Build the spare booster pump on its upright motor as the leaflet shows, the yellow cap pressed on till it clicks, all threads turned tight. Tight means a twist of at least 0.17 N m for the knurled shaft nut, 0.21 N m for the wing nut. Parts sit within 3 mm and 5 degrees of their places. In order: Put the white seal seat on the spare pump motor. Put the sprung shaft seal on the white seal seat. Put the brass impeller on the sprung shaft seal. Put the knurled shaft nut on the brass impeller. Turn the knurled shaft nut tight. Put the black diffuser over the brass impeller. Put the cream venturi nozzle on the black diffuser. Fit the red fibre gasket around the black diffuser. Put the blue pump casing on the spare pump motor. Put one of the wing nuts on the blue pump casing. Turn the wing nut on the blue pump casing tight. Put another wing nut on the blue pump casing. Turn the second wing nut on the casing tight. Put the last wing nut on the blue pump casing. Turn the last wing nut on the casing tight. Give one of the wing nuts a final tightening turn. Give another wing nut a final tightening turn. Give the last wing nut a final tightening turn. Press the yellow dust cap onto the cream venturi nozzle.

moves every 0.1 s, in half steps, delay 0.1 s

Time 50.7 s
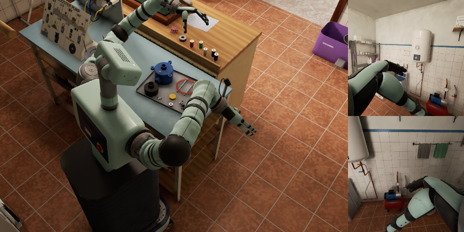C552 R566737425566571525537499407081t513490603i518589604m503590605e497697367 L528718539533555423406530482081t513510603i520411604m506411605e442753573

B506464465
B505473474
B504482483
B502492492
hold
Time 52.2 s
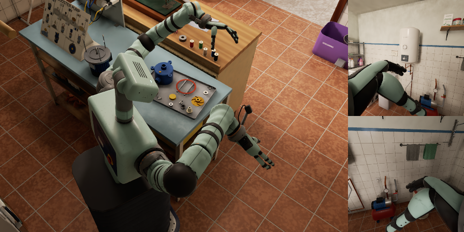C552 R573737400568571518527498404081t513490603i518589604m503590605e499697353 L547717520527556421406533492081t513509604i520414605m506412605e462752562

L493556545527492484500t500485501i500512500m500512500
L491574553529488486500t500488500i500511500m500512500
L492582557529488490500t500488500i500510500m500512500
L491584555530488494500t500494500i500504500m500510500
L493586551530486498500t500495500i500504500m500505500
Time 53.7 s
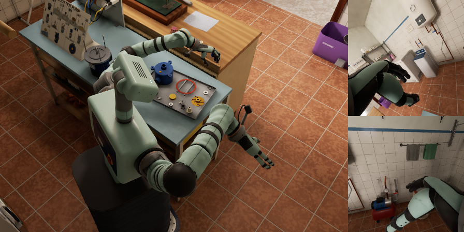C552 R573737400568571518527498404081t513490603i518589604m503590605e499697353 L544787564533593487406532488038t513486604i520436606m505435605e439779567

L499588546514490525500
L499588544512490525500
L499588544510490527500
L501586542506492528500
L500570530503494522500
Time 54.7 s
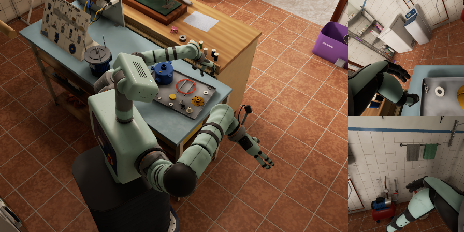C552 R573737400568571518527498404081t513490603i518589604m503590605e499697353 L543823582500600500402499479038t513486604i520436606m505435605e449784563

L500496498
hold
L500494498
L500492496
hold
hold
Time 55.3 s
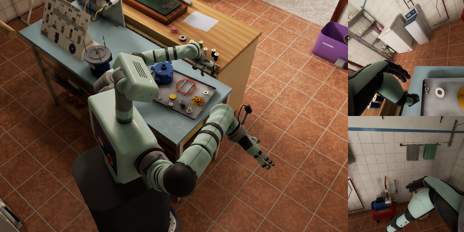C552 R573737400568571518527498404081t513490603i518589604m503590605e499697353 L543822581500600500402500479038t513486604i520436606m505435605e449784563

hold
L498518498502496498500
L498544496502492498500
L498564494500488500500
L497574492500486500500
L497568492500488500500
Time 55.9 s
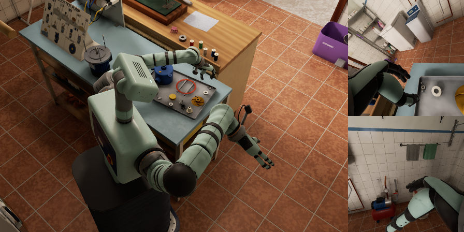C552 R573737400568571518527498404081t513490603i518589604m503590605e499697353 L543834580500600500404500472038t513486604i520436606m505435605e449790560

L496548496500492500500
L496524498
L498504498
hold
hold
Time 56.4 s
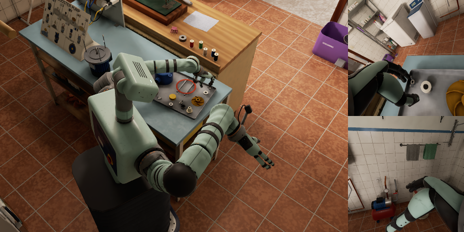C552 R573737400568571518527498404081t513490603i518589604m503590605e499697353 L543843580500600500405500468038t513486604i520436606m505435605e449793558

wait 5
L499510488
L503526480
L503532482
L501534486
L499530492
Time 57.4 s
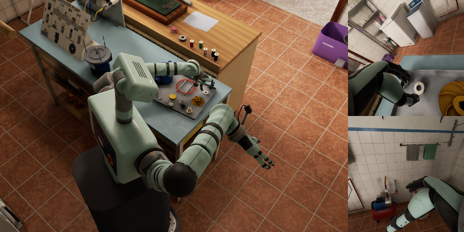C552 R573737400568571518527498404081t513490603i518589604m503590605e499697353 L544849576500600500405500468038t513486604i520436606m505435605e450797556

L498524498
L498512498
hold
Li501499500
hold
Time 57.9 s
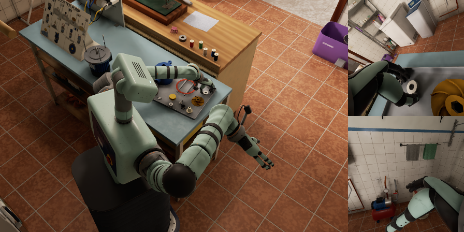C552 R573737400568571518527498404081t513490603i518589604m503590605e499697353 L544853576500600500405500467038t513486604i519436605m505435605e451798555

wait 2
L498506500t500497500i500502500m500503500
Lt500495500i500505500m500505500
hold
Li500505500m500505500
Lt500495500i500505500m500505500
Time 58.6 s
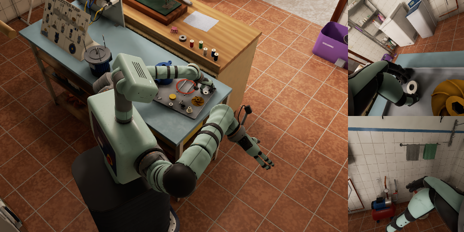C552 R573737400568571518527498404081t513490603i518589604m503590605e499697353 L544853576500600500405500467034t512485605i520438605m505440605e451798555

Lt500495500i500506500m500505500
Lt500495500i500506500m500505500
Lt500494500i500507500m500505500
Li500507499m500505500
Lt500494500i500508499m500505500
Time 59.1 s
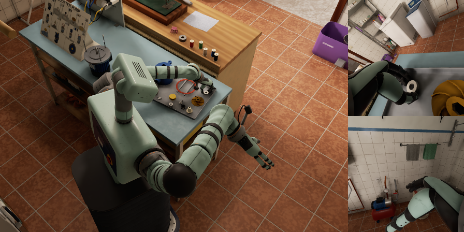C552 R573737400568571518527498404081t513490603i518589604m503590605e499697353 L544853576501600500405501467024t512481605i521442606m505447605e451798555

Lt500499500i499508500m500500499
Lt501496499i499502499m500501499
Lt501490497i499503498m500504498
Lt502484496i499505498m500506498
Li499506498
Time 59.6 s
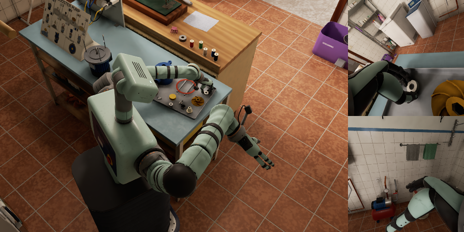C552 R573737400568571518527498404081t513490603i518589604m503590605e499697353 L544853576500600500405500468020t512480604i520446605m506449605e451798555

L498506500i499507498
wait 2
L498504500t501492498i499503499m500503499
L498502500t500499500i500499500m500500501
Lt500501500m500499500
Lt500502500i500498500m500498500
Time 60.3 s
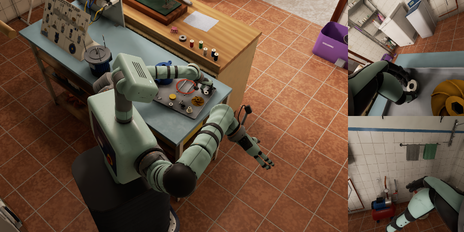C552 R573737400568571518527498404081t513490603i518589604m503590605e499697353 L544853576500600500405500468020t512480604i520445605m506449605e451798555

Lt500502500i500498500m500497500
Lt500503500i500497500m500497500
Lt500510500i500490500m500487500
L496500500t501511500i500488500m500485500
L496496500t501511500i499489500m499486500
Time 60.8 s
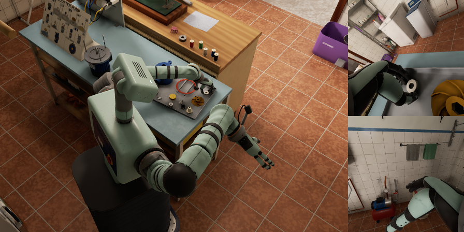C552 R573737400568571518527498404081t513490603i518589604m503590605e499697353 L544853576500600500405500468036t512487604i520437605m506438605e451798555

L498494500i499493500m499491500
Lt500499500i500499500m499497500
Lt500495500i500503500m500503500
Lm500505500
Li500503500
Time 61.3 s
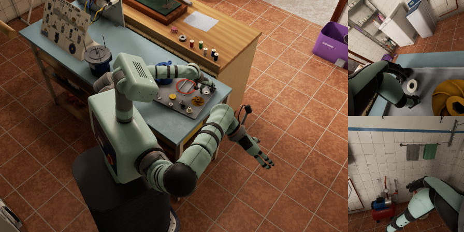C552 R573737400568571518527498404081t513490603i518589604m503590605e499697353 L544852576500600500405500468042t513488604i520434605m505433605e450798555

hold
L496488500
L494464504502500498500
L495450510
L493458516500500500500
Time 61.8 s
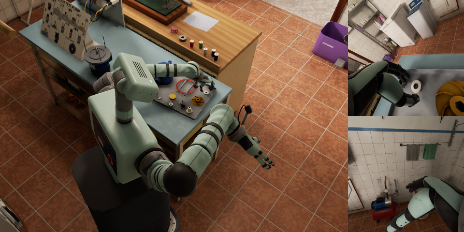C552 R573737400568571518527498404081t513490603i518589604m503590605e499697353 L543846577501600501405501468039t513487604i520435605m505435605e449796557

L493472516
L495486510
hold
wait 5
L498498498
hold
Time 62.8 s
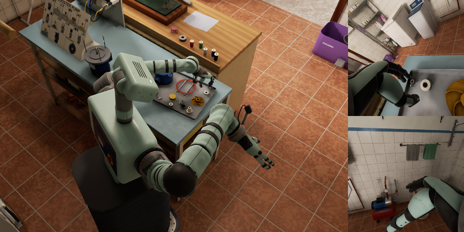C552 R573737400568571518527498404081t513490603i518589604m503590605e499697353 L543843580500600500405501467039t513487604i520435605m505435605e448794559

hold
L505510488
L511524479
L509532481
L505534488
L502530494500500500500
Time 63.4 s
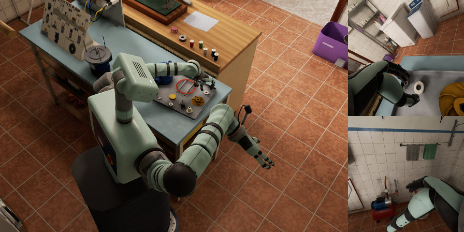C552 R573737400568571518527498404081t513490603i518589604m503590605e499697353 L545850576500600500405500468039t513487604i520435605m505435605e451797556

L500522496
L498510498
hold
Lt500494500i500503500m500503500
Lt501489499i500505500m500505499
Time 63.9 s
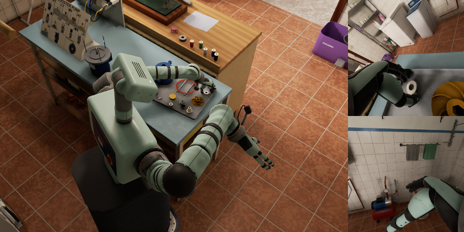C552 R573737400568571518527498404081t513490603i518589604m503590605e499697353 L545853576500600500405500467039t513487604i520435605m505435605e452798554

Lt501487498i500506499m500506499
Lt501489499i500504500m500503500
Lt501493499i500506500m500503500
Lt500494499i499507499m500504499
Lt500494499m500504499
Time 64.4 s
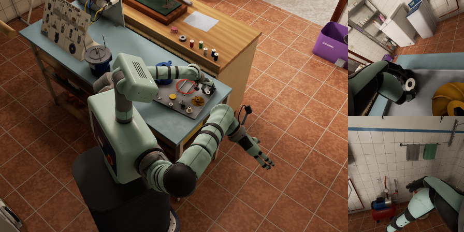C552 R573737400568571518527498404081t513490603i518589604m503590605e499697353 L545853576501600500405501467022t513475603i520439605m505441604e451798555

Lt500493499i499508499m500505499
hold
Li500508499
Lt501492498i500509499m500504499
L494502500
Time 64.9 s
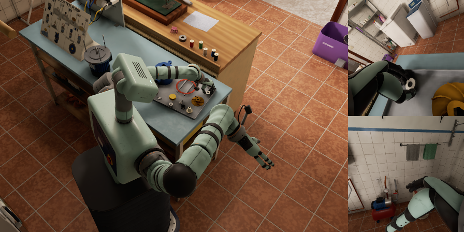C552 R573737400568571518527498404081t513490603i518589604m503590605e499697353 L545853576501600500405501467019t513474603i520441605m505444604e451798555

L492484501
L486462501502498500500
L464442508505492492500t501490497i499509498m500505499
L439434514509486485500
L421436519511482483500
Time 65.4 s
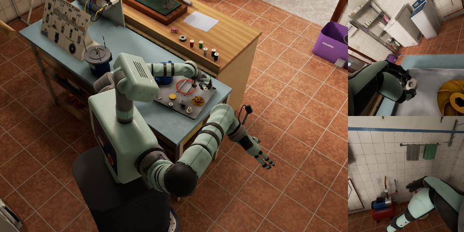C552 R573737400568571518527498404081t513490603i518589604m503590605e499697353 L538842578507600505408508462018t513475603i521442605m505446604e440796560

L411442522511480485500
L409448522509478485500
L409454524509478487500
L407456524509478489500
L405456524509478491500
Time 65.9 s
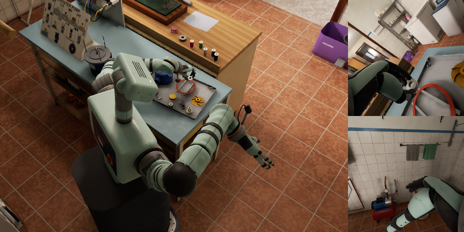C552 R573737400568571518527498404081t513490603i518589604m503590605e499697353 L513829584518597517420524446018t513475604i521442605m505446604e412792563

L405456524509476491500t502489497m500502500
L405458524508476494500
L405460526508476496500
L405462526506476496500
L405462524506476498500
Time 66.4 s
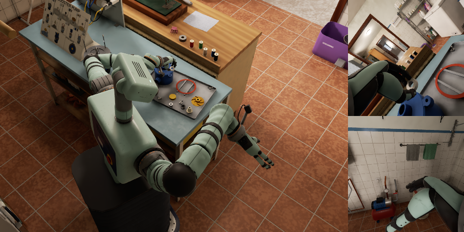C552 R573737400568571518527498404081t513490603i518589604m503590605e499697353 L487818592519594528435534432018t513475604i521442605m505446605e389781559

L405462524504476500500
L405462526502476500500
L405462526502474500500
L403464526502474502500
L403464526500474504500
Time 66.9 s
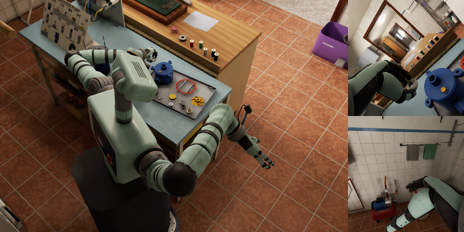C552 R573737400568571518527498404081t513490603i518589604m503590605e499697353 L461808599513593534452536420018t513475604i521442605m505446605e371772550

L404464528498474504500
L404466528496474504500
L404466528494474504500
L404466528492474503500
L404466528490474503500
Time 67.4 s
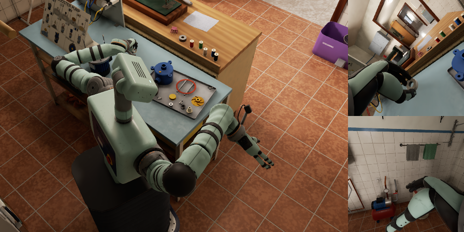C552 R573737400568571518527498404081t513490603i518589604m503590605e499697353 L435799606503595530472530409018t513475604i521442605m505446605e360771538

L402468528490474503500
L402468530488476501500e480494475
L402468530486476501500e489506483
L402470528484474499500t503489497i498509498m500503499
L402472530482474497500e498496498
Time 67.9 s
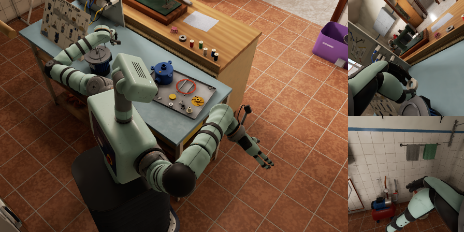C552 R573737400568571518527498404081t513490603i518589604m503590605e499697353 L408792614498598518494518402018t513475604i521442605m505446605e355770532

L402476530480474497500e504504506
L408482528480476497500
L433498518484484497500
L463512510488490499500
L482510503494494500500
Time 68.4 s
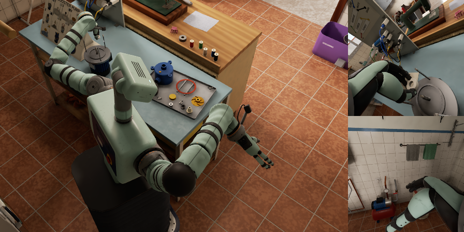C552 R572737400568571518527498404081t513490603i518589604m503590605e499697353 L387791620500600501511501401018t515475604i520442606m505446605e356769534

hold
hold
hold
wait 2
L502494498
hold
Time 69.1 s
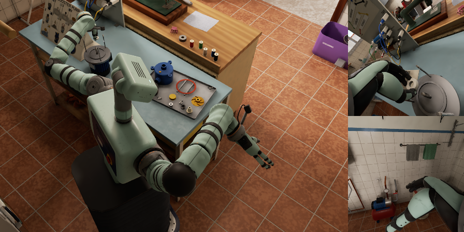C552 R573737400568571518527498404081t513490603i518589604m503590605e499697353 L387791620500600500512500401018t515475604i520442606m505446605e356768534

L502496498
hold
hold
L488510501
L476528502
L478540501t500489497
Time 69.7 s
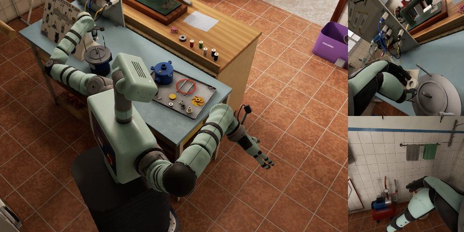C552 R573737400568571518527498404081t513490603i518589604m503590605e499697353 L384794620500600500512500401018t515475604i520442606m505446605e356771533

L486544501
L494540498
L498530498
L500516498
Lt502491498i498508498m501501500
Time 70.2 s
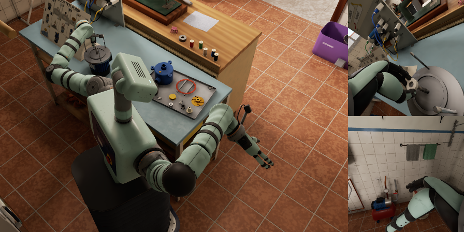C552 R573737400568571518527498404081t513490603i518589604m503590605e499697353 L382805621500600500512500401018t513475604i520442606m505446605e356776531

Lt501493498i498507498m501500500
hold
Lt501492498
L502496496
L502498496
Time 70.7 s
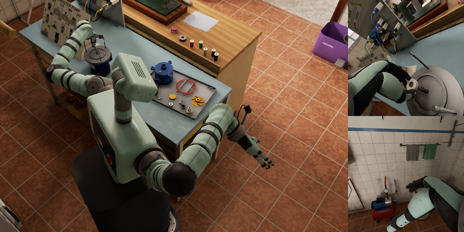C552 R573737400568571518527498404081t513490603i518589604m503590605e499697353 L382805621500600500512500401019t514476604i519442605m506445605e356776531

L502500498
L502502498
L502502498
L500502498
L500502498
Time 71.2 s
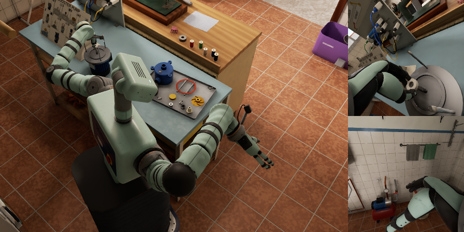C552 R573737400568571518527498404081t513490603i518589604m503590605e499697353 L383806620500600500512500401019t514476604i519442605m506445605e356777531

L500502498
L502504498
L502506498
L500506498
L500506498
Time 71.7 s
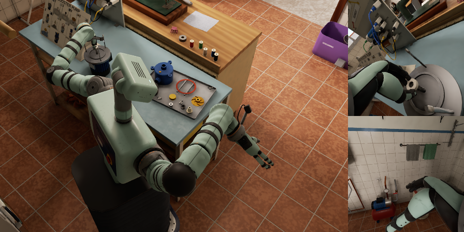C552 R573737400568571518527498404081t513490603i518589604m503590605e499697353 L383809621500600500512500401019t514476604i519442605m506445605e356778530

L500508496
L500508498
L502506498
L500506498
L500508498
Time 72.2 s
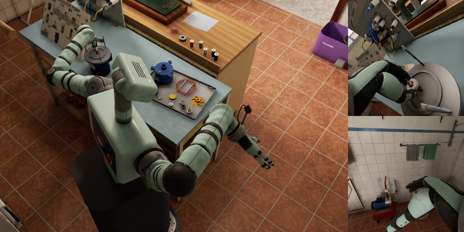C552 R573737400568571518527498404081t513490603i518589604m503590605e499697353 L383812620500600500512500401019t514476604i519442605m506445605e356780530

L500508498
L500508498i500506499
L500508498
L500508498
L500506498
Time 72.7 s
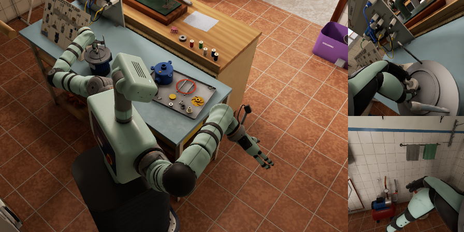C552 R573737400568571518527498404081t513490603i518589604m503590605e499697353 L383815620500600500512500401019t514476604i520442606m506445605e357781529

L500508498
L500508500
L500508500
L500506498
L500504498t501490497i499507498m499502499
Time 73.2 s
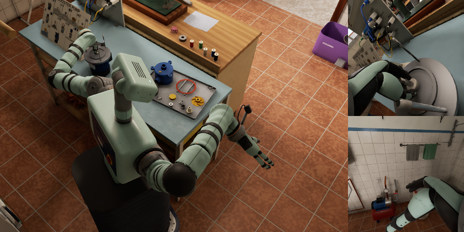C552 R573737400568571518527498404081t513490603i518589604m503590605e499697353 L383818620500600500512500401019t514476604i520442606m506445605e357783529

L500504500t501489497i499508498m499503499
L498504500
L500496498t501488497
Lt501487496i498509498
hold
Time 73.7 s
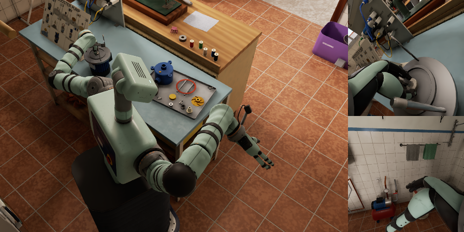C552 R573737400568571518527498404081t513490603i518589604m503590605e499697353 L383819620500600500512500401018t514475604i520442606m505446605e357783529

hold
Li499509498
hold
hold
L500494500
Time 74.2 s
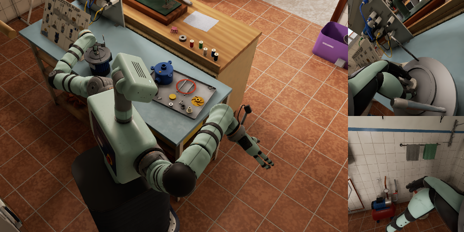C552 R573737400568571518527498404081t513490603i518589604m503590605e499697353 L383819620500600500512500401018t514475604i520442606m505446605e357783529

L500488500
L500486498t502487496m500503499
hold
hold
hold
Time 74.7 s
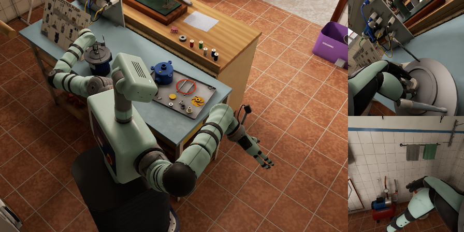C552 R573737400568571518527498404081t513490603i518589604m503590605e499697353 L383817620500600500512500401018t514475604i520442606m505446605e357782529

hold
L500498498
L502500498
L502502498
L500502498
L500502498
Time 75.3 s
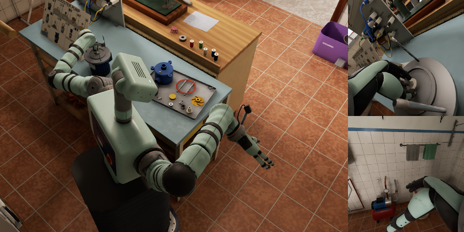C552 R573737400568571518527498404081t513490603i518589604m503590605e499697353 L383818620500600500512500401018t514475604i520442606m505446605e357783529

L500502498
L500502498
L500502498
hold
L500500498
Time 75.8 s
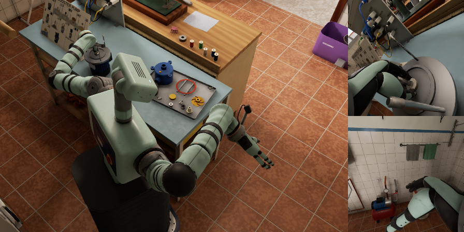C552 R573737400568571518527498404081t513490603i518589604m503590605e499697353 L383819620500600500512500401018t514475604i520442606m505446605e357784529

hold
L500496500
hold
L500498498
hold
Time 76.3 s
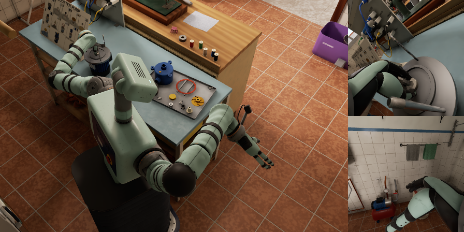C552 R573737400568571518527498404081t513490603i518589604m503590605e499697353 L383819620500600500512500401018t514475604i520442606m505446605e357784529

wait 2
Lm500502500
L502496498t501494499i499505499m500501500
L502494498t500501500i500499500m500500499
Lm500499500
Lt500501500i500498500m500498500
